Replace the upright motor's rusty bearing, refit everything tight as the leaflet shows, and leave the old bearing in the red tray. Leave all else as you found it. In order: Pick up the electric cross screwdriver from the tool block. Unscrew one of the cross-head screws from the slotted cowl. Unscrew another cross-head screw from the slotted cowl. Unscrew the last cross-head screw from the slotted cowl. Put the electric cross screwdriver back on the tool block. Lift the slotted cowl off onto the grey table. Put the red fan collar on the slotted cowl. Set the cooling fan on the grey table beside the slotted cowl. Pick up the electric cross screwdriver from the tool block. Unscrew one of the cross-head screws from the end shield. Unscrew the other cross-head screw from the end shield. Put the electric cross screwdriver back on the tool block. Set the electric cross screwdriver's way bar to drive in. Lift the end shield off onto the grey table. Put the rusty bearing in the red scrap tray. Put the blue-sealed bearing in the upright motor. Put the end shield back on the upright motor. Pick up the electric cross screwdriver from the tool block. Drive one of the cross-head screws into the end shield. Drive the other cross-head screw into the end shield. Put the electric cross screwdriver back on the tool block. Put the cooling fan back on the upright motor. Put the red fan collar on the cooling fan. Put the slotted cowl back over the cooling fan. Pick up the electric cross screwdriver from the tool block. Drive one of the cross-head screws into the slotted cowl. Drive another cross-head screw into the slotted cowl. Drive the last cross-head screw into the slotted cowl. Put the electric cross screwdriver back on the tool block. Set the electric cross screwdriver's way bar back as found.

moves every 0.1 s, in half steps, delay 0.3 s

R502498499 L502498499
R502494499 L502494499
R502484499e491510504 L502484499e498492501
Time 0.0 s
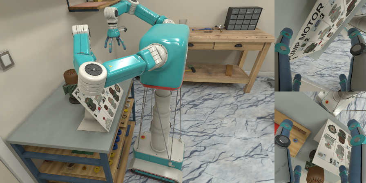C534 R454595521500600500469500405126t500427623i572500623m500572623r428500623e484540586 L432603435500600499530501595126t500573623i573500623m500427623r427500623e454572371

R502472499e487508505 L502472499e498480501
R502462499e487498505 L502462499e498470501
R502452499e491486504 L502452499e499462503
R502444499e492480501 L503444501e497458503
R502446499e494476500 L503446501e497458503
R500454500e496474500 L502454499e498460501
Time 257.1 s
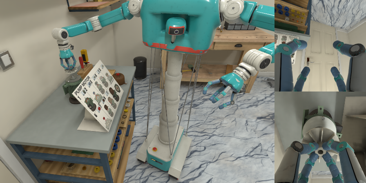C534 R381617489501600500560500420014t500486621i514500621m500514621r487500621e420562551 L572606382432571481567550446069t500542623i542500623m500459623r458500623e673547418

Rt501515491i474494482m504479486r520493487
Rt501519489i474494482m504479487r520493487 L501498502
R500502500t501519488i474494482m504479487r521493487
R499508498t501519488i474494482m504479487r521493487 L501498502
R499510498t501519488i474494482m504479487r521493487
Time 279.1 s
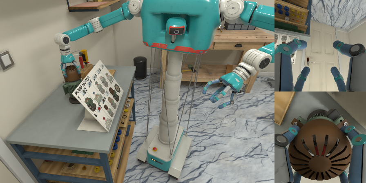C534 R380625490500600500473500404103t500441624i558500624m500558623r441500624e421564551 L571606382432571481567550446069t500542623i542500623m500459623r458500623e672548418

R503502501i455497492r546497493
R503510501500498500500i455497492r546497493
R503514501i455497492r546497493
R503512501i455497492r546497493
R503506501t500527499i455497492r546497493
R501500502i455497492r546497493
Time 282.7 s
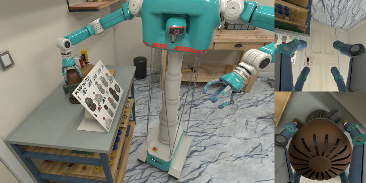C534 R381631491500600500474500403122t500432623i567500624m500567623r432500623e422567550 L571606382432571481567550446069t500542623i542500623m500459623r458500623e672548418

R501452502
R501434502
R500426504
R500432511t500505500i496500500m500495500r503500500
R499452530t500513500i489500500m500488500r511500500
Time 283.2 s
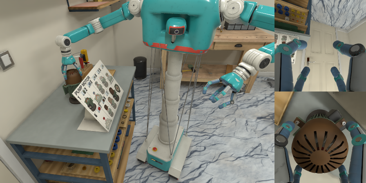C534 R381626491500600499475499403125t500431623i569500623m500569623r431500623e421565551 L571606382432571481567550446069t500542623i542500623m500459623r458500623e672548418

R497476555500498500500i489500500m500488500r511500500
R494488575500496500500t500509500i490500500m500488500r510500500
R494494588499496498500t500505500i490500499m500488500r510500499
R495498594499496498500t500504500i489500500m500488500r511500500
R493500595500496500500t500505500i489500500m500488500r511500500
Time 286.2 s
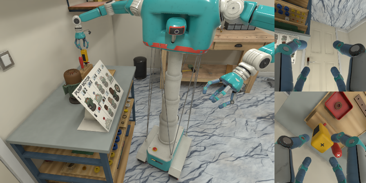C534 R374616589500600499489499401060t500463623i537500623m500537623r463500623e443544602 L571606382432571481567550446069t500542623i542500623m500459623r458500623e672548418

hold
Re500508500
R498496501e509532501
R499496503501500502500e509550501
Re512558498
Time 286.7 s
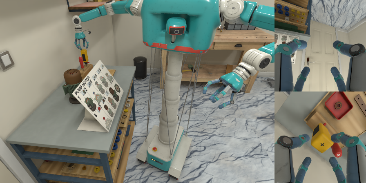C534 R374616588500600499489499401060t500463623i537500623m500537623r463500623e443544602 L571606382432571481567550446069t500542623i542500623m500459623r458500623e672548418

Re510558492
R500498500e506556487
Re502538489
hold
hold
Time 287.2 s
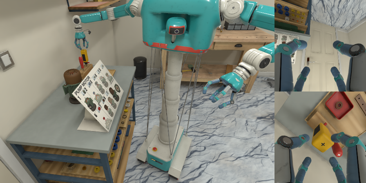C534 R374616589500600499490499401060t500463623i537500623m500537623r463500623e445556602 L571606382432571481567550445069t500542623i542500623m500459623r458500623e672548418

hold
R501498502
R501500502
R506510498
R509524495502500499500
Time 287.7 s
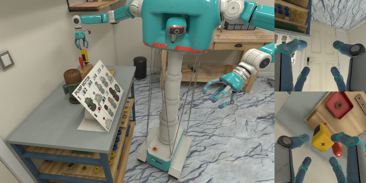C534 R374616588500600499490499401060t500463623i537500623m500537623r463500623e446561600 L571606382432571481567550445069t500542623i542500623m500459623r458500623e672548418

R507546495
R502564499
R500574500
R499570503t500504500i495500500m500495500r505500500
R501554502t500511500i489500500m500489500r511500500
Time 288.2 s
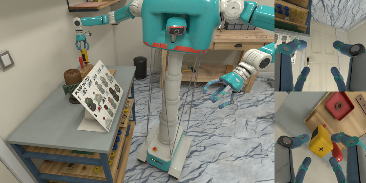C534 R375622588500600500490500401060t500463623i537500623m500537623r463500623e446564600 L572606382432571481567550446069t500542623i542500623m500459623r458500623e672548418

R501536502t500507498i489500497m500489497r512500497
R500516500t500502500i497500500m500497500r503500500
R500504500t500501500i497500499m500497499r503500499
Rt500512497i484500494m500483494r517500494
Rt500523490i469500484m500469484r532500484
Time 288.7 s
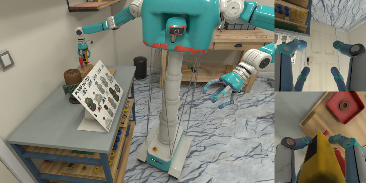C534 R375638588500600500490500401045t500471623i529500623m500529623r471500623e446571595 L571606382432571481567550446069t500542623i542500623m500459623r458500623e672548418

Rt500525487i466500479m500465479r536500478
Rt500518492i474500486m500473486r528500485
Rt500512495i482500492m500481491r520500491
Rt500511495m500482492
R500494500t500511496i483500493r519500492
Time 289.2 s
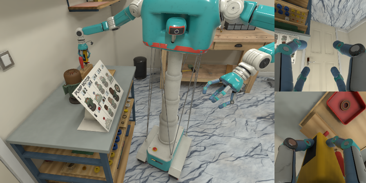C534 R375639588500600500490500401036t500475621i524500621m500525622r475500622e446571595 L571606382432571481567550446069t500542623i542500623m500459623r458500623e672548418

R501484502
R501468502t500514494i478500490m500478490r524500489
R502446499t500523488i467500480m500467480r534500479
R504428499t500524487i466500478m500466478r536500477
R503410497500498500500m500465478
R508404493
R525420476500492500500i466500478
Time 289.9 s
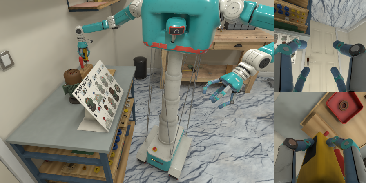C534 R375633588500600500490500401036t500475622i524500622m500525622r475500622e446569597 L571606382432571481567550446069t500542623i542500623m500459623r458500623e672548418

R543440456500484500500
R555450435500480500500
R558454421500478500500
R551460408500474500500
R539468400499474498500
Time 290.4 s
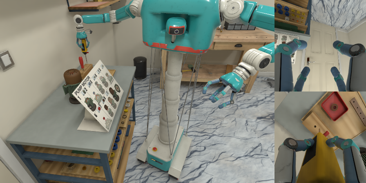C534 R380613582500600500496500400035t500475622i524500621m500524622r475500622e450561604 L571606382432571481567550445069t500542623i542500623m500459623r458500623e672548418

R528476393499474498500
R521482390497476499500
R516484389497476499500
R514484388498476501500
R514484388500476500500
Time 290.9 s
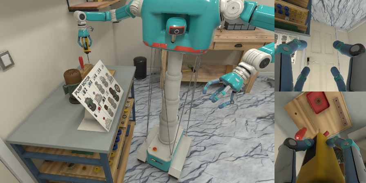C534 R392604557500600501520501402035t500475622i524500621m500524622r475500622e448559603 L571606382432571481567550446069t500542623i542500623m500459623r458500623e672548418

R514486390499476498500
R514484388498476501500
R514484390498476501500
R514484390498476501500
R514484390497476499500e459494413
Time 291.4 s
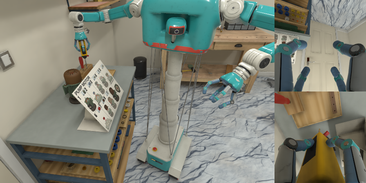C534 R396601527500600501541501409035t500475622i524500621m500524622r475500622e433556588 L571606382432571481567550446069t500542623i542500623m500459623r458500623e672548418

R510486390499476498500
R504486390500474500500
R485488392498474501500e478506395
R462490403498476501500e484494399
R433492425498476501500e490492405
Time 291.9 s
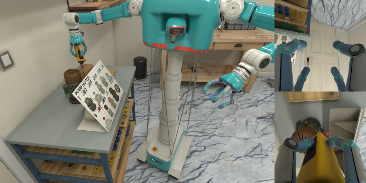C534 R398598497500600501560500420035t500475622i524500621m500524622r475500622e421555565 L571606382432571481567550446069t500542623i542500623m500459623r458500623e672548418

R414494447498474501500e496488414
R409494479498476501500
R418496503498480501500
R446502516499488503500
R473508512499494503500
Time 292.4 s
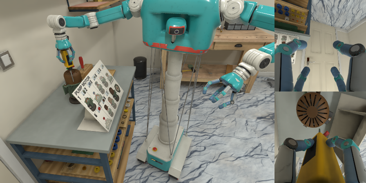C534 R385597474501600501578500437035t500475622i524500621m500524622r475500622e417555538 L571606382432571481567550446069t500542623i542500623m500459623r458500623e672548418

R490506508
hold
hold
R501494502
hold
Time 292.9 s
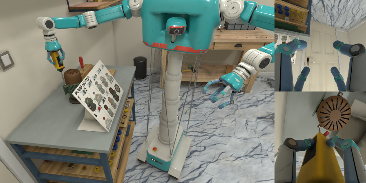C534 R372599475500600500584500445035t500475622i524500621m500524622r475500622e417553531 L571606382432571481567550446069t500542623i542500623m500459623r458500623e672548418

R502498506
R505502509498500501500
R503504507
R501504504
R503506501i466501477r536501476
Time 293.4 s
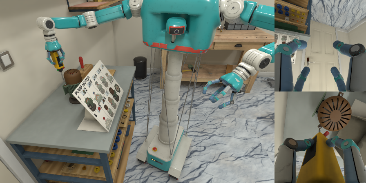C534 R372599475500600500584500445035t500475622i524500621m500524622r475500622e417553532 L571606382432571481567550446069t500542623i542500623m500459623r458500623e672548418

R503508501
R503510501
R501512502i466501478r536501476
R501514502
hold
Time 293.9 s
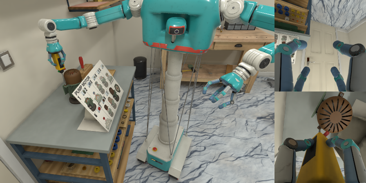C534 R373602476500600500584500445035t500476622i524500621m500524621r475500622e417554533 L571606382432571481567550446069t500542623i542500623m500459623r458500623e672548418

hold
Ri466501478r536501476
Ri466501478r536501476
Ri466501478r536501476
Ri466501478r536501476
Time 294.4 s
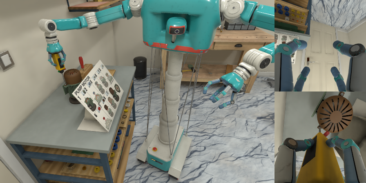C534 R373602476499600499584500445035t500476621i523500621m500524621r475500622e417554533 L572606382432571481567550446069t500542623i542500623m500459623r458500623e672548418

Ri466501478r536501476
R501514502i466501478r536501476
Ri466501478r536501476
Ri466501478r536501476
R499514503i466501478r536501476
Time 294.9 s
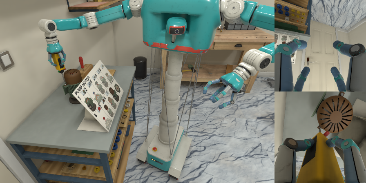C534 R373602476499600499584500445035t500476621i523500621m500524621r475500622e418554533 L572606382432571481567550446069t500542623i542500623m500459623r458500623e672548418

Ri466502478r536501476
Ri466502478r536502476
Ri466502478r536502476
Ri466502478r536502476
Ri466502478m499466478r536502476
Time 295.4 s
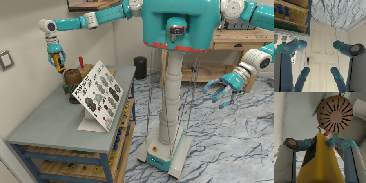C534 R373602476499600499584500445035t500476621i523500621m500524621r475500622e418554533 L572606382432571481567550446069t500542623i542500623m500459623r458500623e672548418

Ri466502478m499466478r536502476
Ri466502478m499466478r536502476
Ri466502478m499466478r536502476
R501514504i466502478m499466478r536502476
Ri466502478m499466478r536502476
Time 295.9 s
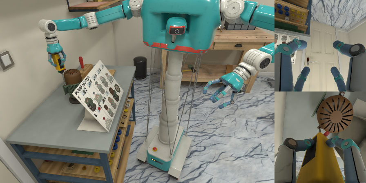C534 R373603476499600499584500445035t500476621i523500621m500524621r475500622e418555533 L572606382432571481567550446069t500542623i542500623m500459623r458500623e672548418

Ri466502478m499466478r536502476
R499512503i466502478m499466478r536502476
Ri466502478m499466478r536502476
Ri466502478m499466478r536502476
Ri466502478m499466478r536502476
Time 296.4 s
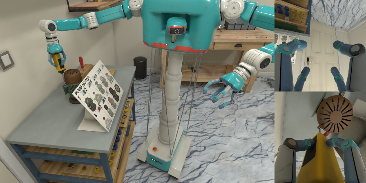C534 R373603476499600499584500445035t500476621i523500621m500524621r475500622e418555533 L572606382432571481567550446069t500542623i542500623m500459623r458500623e672548418

Ri466502478m499466478r536502476
Ri466502478m499466478r536502476
Ri466502478m499466478r536502476
Ri466502478m499466478r536502476
Ri466502478m499466478r536502476
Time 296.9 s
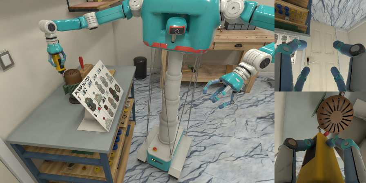C534 R373603476499600499584500445035t500476621i524500621m500524621r475500622e418555533 L572606382432571481567550446069t500542623i542500623m500459623r458500623e672548418

R500512504i466502478m499466478r536502476
Ri467502478m499466478r536502476
Ri467502478m499466478r536502476
Ri467502479m499466478r536502476
Ri467502479m499466478r536502476
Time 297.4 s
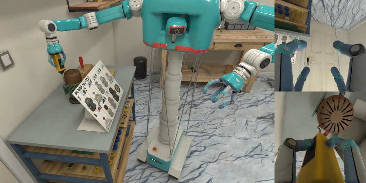C534 R373603476499600499584500446035t500476621i523500621m500524621r475500622e418555533 L572606382432571481567550446069t500542623i542500623m500459623r458500623e672548418

Ri467502479m499466478r536502476
Ri467502479m499466478r536502476
Ri467502479m499466478r536502476
Ri467502479m499466478r536502476
R500510506502502499500i467503479m499466478r536502476
R500504506502498499500i467503479m499466478r536502476
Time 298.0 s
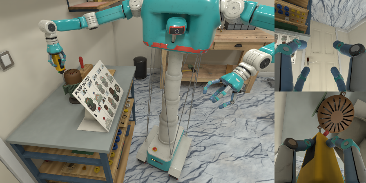C534 R373603475499600499585500447035t500476621i523500621m500524621r475500622e418555533 L572606382432571481567550446069t500542623i542500623m500459623r458500623e672548418

R500498504501494497500i467503479m499466478r536502476
R500496504499490498500i467503479m499466478r536503476
R500492504500490500500i467503479m499466478r536503476
R501480504i467503479m499466478r536503476
R504470499i467503479m499466478r536503476
R511468494498502501500i467503479m499466479r536503476
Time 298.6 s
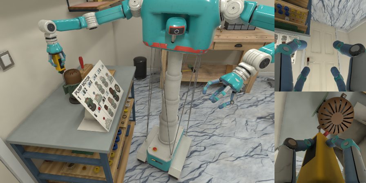C534 R373603476500600500588500453035t500476621i523500621m500524621r475500622e418554533 L571606382432571481567550446069t500542623i542500623m500459623r458500623e672548418

R524472489i467503479m499466479r536503476
R546478487500506500500i467503479m499466479r536503476
R570484493500508500500i467503479m499466478r536503476
R584490513500510500500i467503479m499466478r536503476
R586494536500510500500i467503479m499466478r536503476
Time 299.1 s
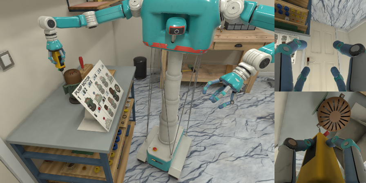C534 R375598475500600499589500454035t500476621i524500621m500524621r475500622e417553534 L571606382432571481567550446069t500542623i542500623m500459623r458500623e672548418

R569496553499508498500i467503479m499466478r536503476
R547500551499506498500i467503479m499466478r536503476
R526506535i467503479m499466478r536503476
R511508517i467503479m499466478r536503476
R504504505i467503479m499465478r536503476
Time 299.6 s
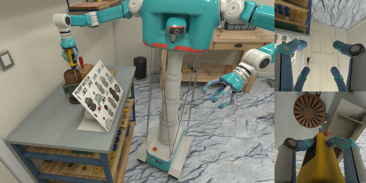C534 R395596480499600499585500447035t500476621i524500621m500524621r475500622e418555548 L571606382432571481567550446069t500542623i542500623m500459623r458500623e672548418

Ri467503479m499465478r536503476
Ri467503479m499465478r536503476
Ri467503479m499465478r536503476
Ri467503479m499465478r536503476
Ri467503479m499465478r536503476
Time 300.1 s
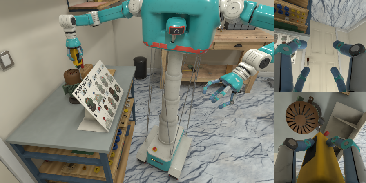C534 R398599484500600500584500446035t500476621i524500621m500524621r475500622e418555554 L571606382432571481567550446069t500542623i542500623m500459623r458500623e672548418

R500498504500502500500i467503479m499465478r536503476
R498502507i467503479m499465478r536503476
R500504504i467503479m499465478r536503476
R501506502i467503479m499465478r536503476
R501508502i467503479m499465478r536503476
R501510502i467503479m499465478r536503476
R501510502i467503479m499465478r536503476
